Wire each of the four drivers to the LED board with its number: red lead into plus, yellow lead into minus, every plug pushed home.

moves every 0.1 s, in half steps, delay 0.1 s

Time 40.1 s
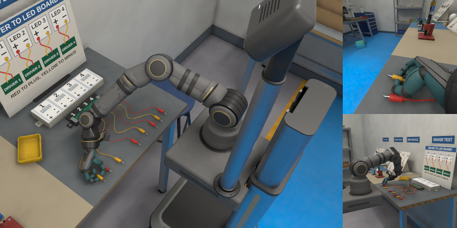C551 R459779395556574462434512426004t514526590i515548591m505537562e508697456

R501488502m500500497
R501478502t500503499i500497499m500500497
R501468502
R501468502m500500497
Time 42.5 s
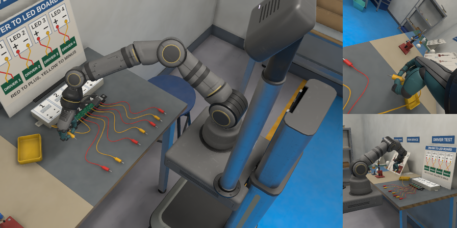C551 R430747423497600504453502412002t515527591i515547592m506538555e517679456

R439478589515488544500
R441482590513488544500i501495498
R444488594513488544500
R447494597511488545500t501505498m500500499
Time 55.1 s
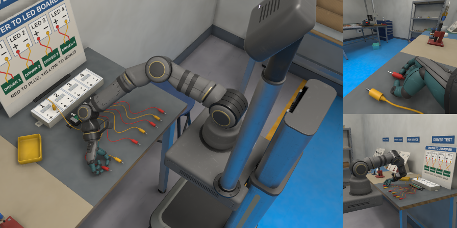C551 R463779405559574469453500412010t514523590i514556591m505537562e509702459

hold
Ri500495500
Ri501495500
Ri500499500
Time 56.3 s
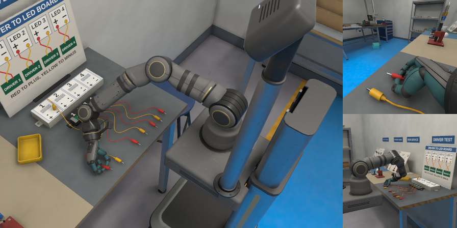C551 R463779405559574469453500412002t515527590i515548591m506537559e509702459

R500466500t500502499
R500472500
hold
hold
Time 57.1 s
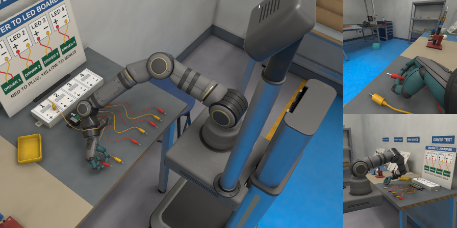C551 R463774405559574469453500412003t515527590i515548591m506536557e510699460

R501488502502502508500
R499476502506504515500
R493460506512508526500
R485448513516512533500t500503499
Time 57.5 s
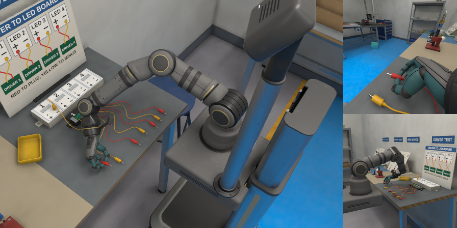C551 R462771405553579470451499413003t515527590i515548591m506536557e512693461

R471438523520514538500
R457434531522514539500
R445436539522514539500
R438442543522514539500
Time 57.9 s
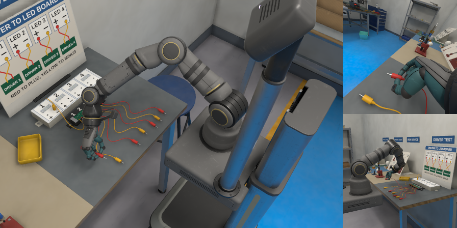C551 R455761410531592477445498417002t515527590i515548591m506536557e519681461

R435448548522514539500
R434454551524514539500
R432458553525514536500
R430464554525516536500
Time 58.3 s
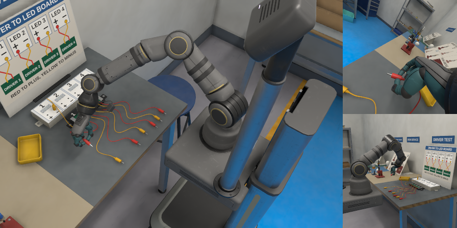C551 R445754418511599487439496421002t515527590i515548591m506536557e522676460

R430468554525516536500
R432474558527516536500m500501499
R432476558529516535500
R430480560529516535500
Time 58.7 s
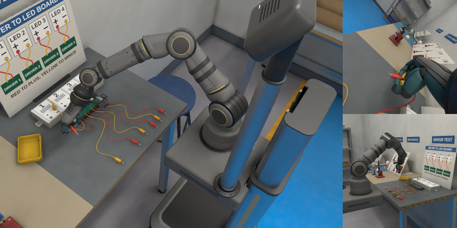C551 R430748429487599505432495427003t515527590i515548591m506537556e524672457

R431484562529516535500t501504499i501497499
R431490564529516535500t501504498i501496498m500500499
R432494566531516535500t501505498m500500498
R434502565532516532500i501495497
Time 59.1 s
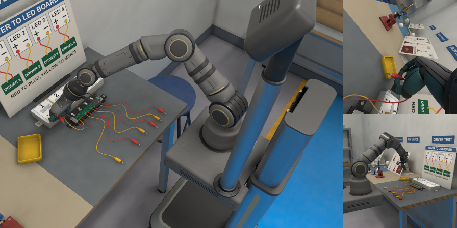C551 R419746439471593522427493432003t515527590i516548591m506537556e522672455

R434508565532518532500t500506497i501494497m500500498
R438518564532518532500
R442532565532518532500
R447544561534518530500m500500499
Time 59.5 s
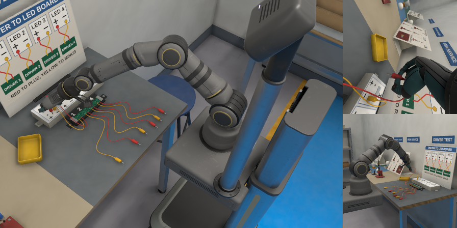C551 R406748452456578544422491439002t515528590i516547591m506537553e515676448

R460552547536518529500
R474554531535516527500
R486544517532514524500
R495534510527512519500
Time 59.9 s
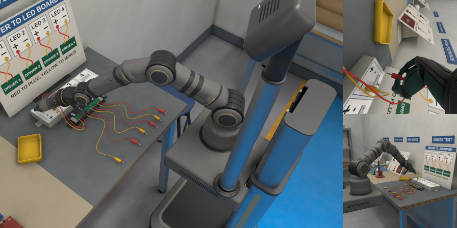C551 R400756459450561562418490444002t515528590i516547591m506537553e508683436

R499520504516508512500
R503510503508506506500
R502502501t501504499i500496499
Rt501502499i500497499m500500501
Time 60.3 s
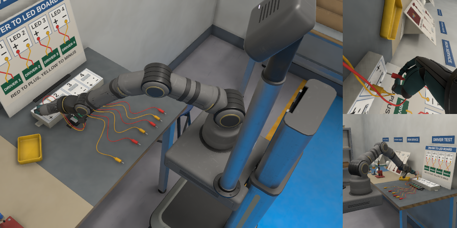C551 R400758460450553568416489447002t515528590i516547591m506537553e506686430

Rm500500502
hold
Rt500503499m500500502
R502500501
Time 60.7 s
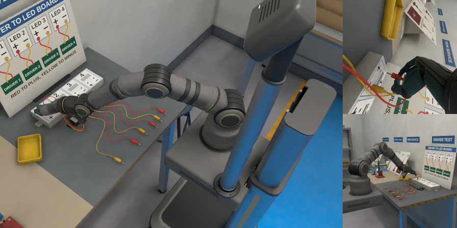C551 R400759460450553569416489447003t516527590i515548592m506537555e506687430

R504508501504500501500
R506518498509500502500
R504522499
R502518499
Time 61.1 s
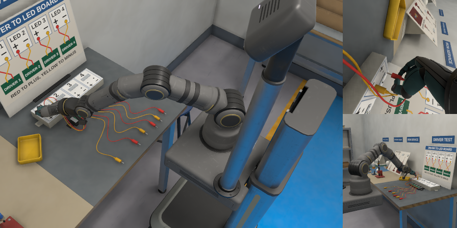C551 R400761459450551570416491447003t515527590i515548592m506537555e505687429

R501514502
R501512502
hold
hold
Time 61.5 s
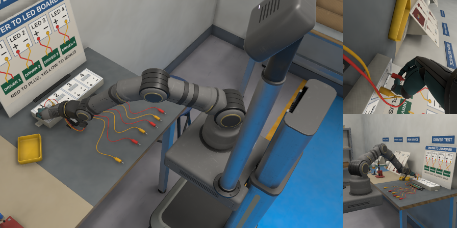C551 R400763459450550571416491447003t515527590i515548592m506537555e504690428

hold
R502502501t501505498i501496498m500500501
R502506501t501509496i501492495
R503510503t502515493i503487492
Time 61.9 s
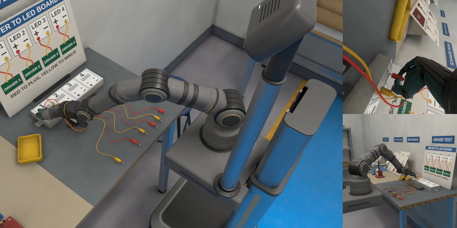C551 R400763459450550571416491447002t515527590i515547591m506537556e504690428

R501514504t503519489i504483488m500500499
R502518506t503520488i504482487m500500498
R501518504t503521487i504481486
R503518503m500500498
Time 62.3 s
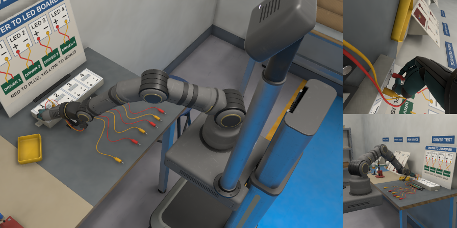C551 R400765460450550571416491447000t514529589i516547591m506537555e504691428

R503520503t504520488
R504522505
R506522505e498508513
R506518505e497508511
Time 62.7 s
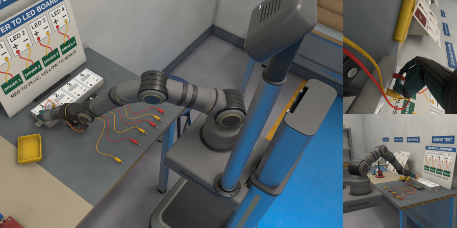C551 R400766460449550571416490447000t513530589i516547591m506537553e503692428

R506520505e498508509
Re495510506
R506520505
hold
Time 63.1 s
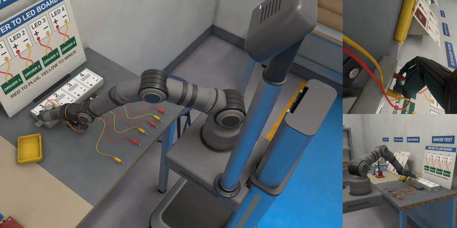C551 R400767460449549571416490447000t513530589i516547591m506537553e503692430

hold
R503508503t505518490i504482488m500501499
R500498500t504514493i503485491
R500494500t504509495i502489494
R501492502t503507497i502492496
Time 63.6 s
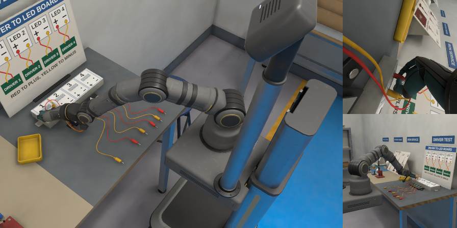C551 R400767460450550570416491447001t513530590i516547591m506538553e504692430

Rt502505498i501493497
Rt501504498i500496498
R502496501t500501499i499498499m500499501
Rm500499502
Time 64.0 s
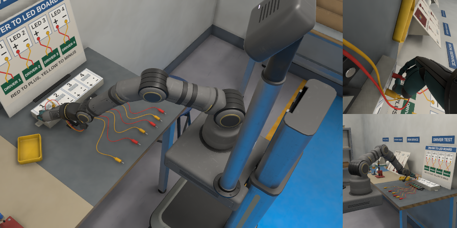C551 R400766459450550571416491447002t514528590i515548592m506538553e504691430

Rt500502499m500499503
R501496502
Rt500501499i500498499m500500501
Rt500501500i500499500m500500498
Rt500499500i500501500
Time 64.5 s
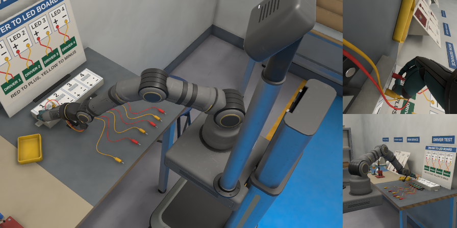C551 R400766459450550571416491447003t514527590i515548592m506537555e504691430

Rt500498500i500502500
Rt500497500i500503500
Rt500497500i500503500
Rt500497500i499506499m500500504
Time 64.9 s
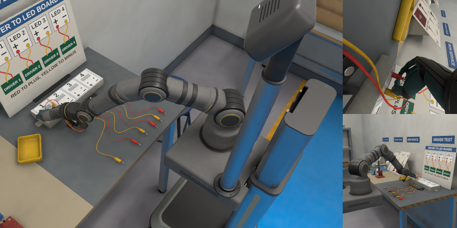C551 R400766460450550571416491447007t514525590i515551592m506537553e504691430

Rm500500505
Rt500499500
Ri500501500m499500505
R502498501m499500504
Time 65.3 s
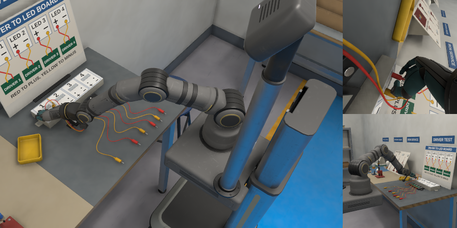C551 R400766460450550571416491447011t514523590i514556591m506537558e504691430

Rm500500504
R504492499495498497500
R507486496489496493500
R514478492481492487500
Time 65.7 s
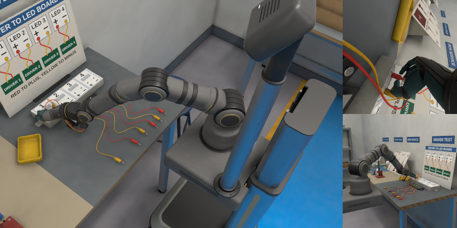C551 R401765459450551570416491446011t514523590i515556591m506537562e504691430

R525470486473488479500
R540462480467486474500
R558454477464484471500
R572454475464484471500
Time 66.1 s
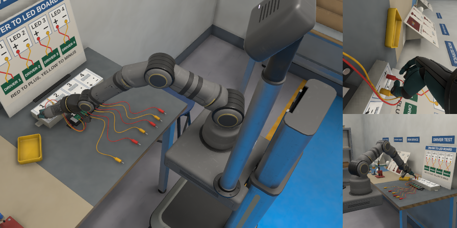C551 R407760455454569555419492442011t514523590i515556591m506537562e510680440

R580458474464484471500
R584464475466484470500
R587470478466484468500
R589474482466484468500
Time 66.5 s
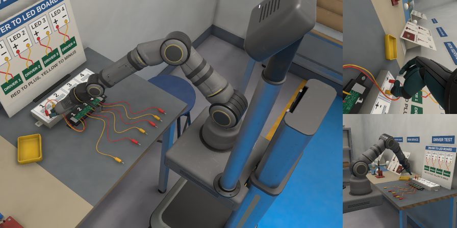C551 R421755450463586536423494436011t514523590i515556591m506537562e523672456

R589480484466484468500
R592486486467484466500
R592492486467486466500
R592496486467486466500
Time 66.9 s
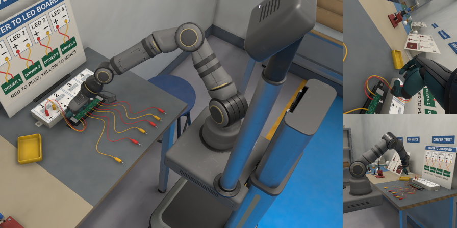C551 R437752447478596516428496430011t514523590i515556591m506537562e533673468

R590500486466486464500
R590506488468486463500
R590510488468486463500
R590516488470486463500
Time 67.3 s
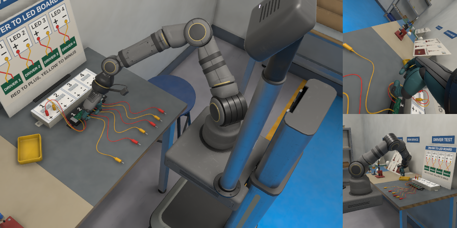C551 R453753444498600497433497426011t514523590i515556591m506537562e540675475

R588522489470486463500
R586528489472486462500
R583534490472486462500
R578544489474486460500
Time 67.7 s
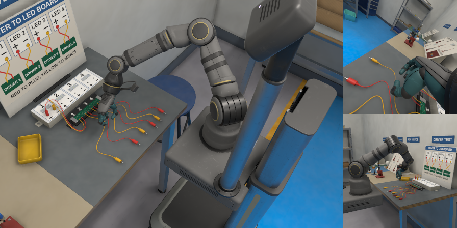C551 R468758441520596482439498421011t514523590i515556591m506537562e542679479

R572554491474488460500
R560558493475488459500
R544558493476488461500
R527550494479488464500
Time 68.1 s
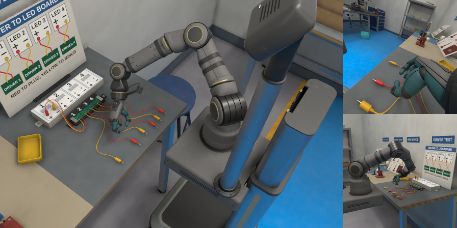C551 R480767439543585470444499417011t514523590i515556591m506537562e538688482

R515540495483490470500
R508526498489492478500
R504514499494496487500
hold
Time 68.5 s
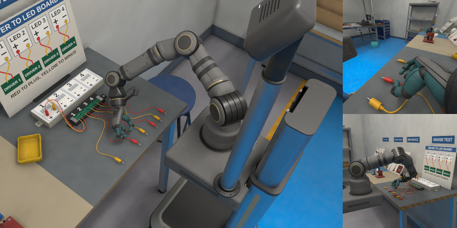C551 R482772439557575466448500414011t514523590i515556591m506537562e532696482

hold
hold
R516510491
R530522481498502501500
R534532480
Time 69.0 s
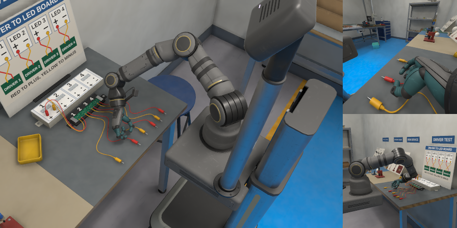C551 R483773438557574466448500414011t514523590i515556591m506537562e533696483

R527532484
R514526492
R507518496
R502510499
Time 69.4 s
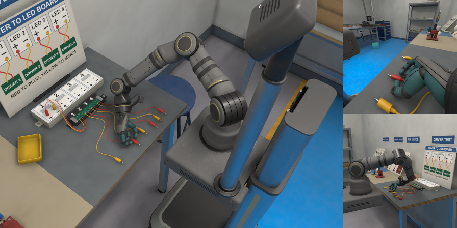C551 R487778435557574465448499415011t514523590i515556591m506537562e534698483

hold
hold
Rt500502500i500498500
Rt500504500i500495500
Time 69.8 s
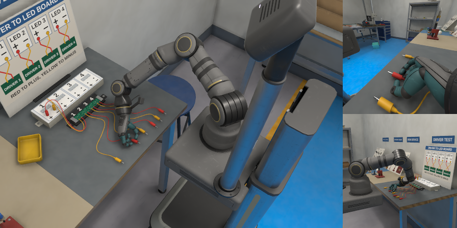C551 R488779435557574465448499415010t515523590i515556591m506537562e534698484

hold
Rt500504500i501495500
Ri501495500
hold
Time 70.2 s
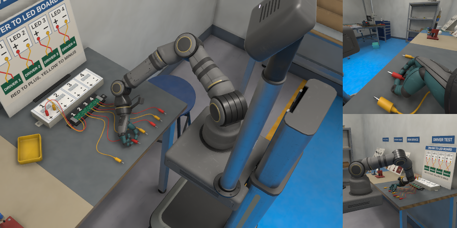C551 R488779435557574465448499415004t515527590i515551591m506537562e534698483

Rt499500500i500501500
Ri500498499
Rt500502499i500496498m500500497
R500492500
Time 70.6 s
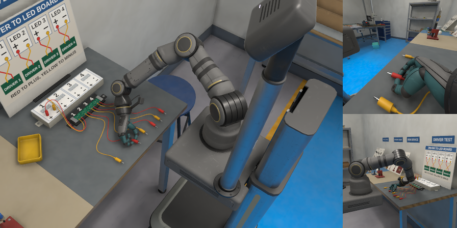C551 R488779435557574465448499415003t515527590i515550592m506537562e534698483

R500484500t500503499i501496499
R500472500m500500497
R502466501t500502499i500498499
R502474501i500498499m500500497
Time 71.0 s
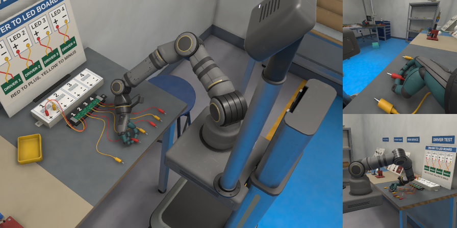C551 R487776435557574465448499415003t515527590i516548592m506537558e535696483

Rm500500499
R500494500
hold
hold
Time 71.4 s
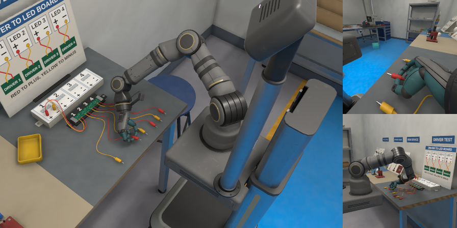C551 R488774435557574465448499415003t515527590i515548591m506537557e535695483

hold
R501488504504498507500
R500474508509498516500
R498456521516496527500
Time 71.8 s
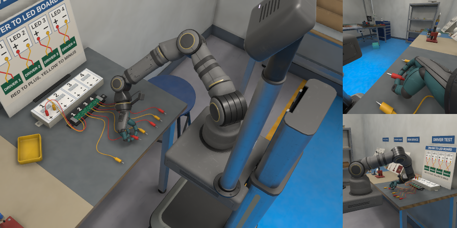C551 R488773435556576466448499414003t515527590i515548591m506537557e536694483

R494444537519494536500
R486434558520492540500
R477432578521492542500
R466434589521494542500
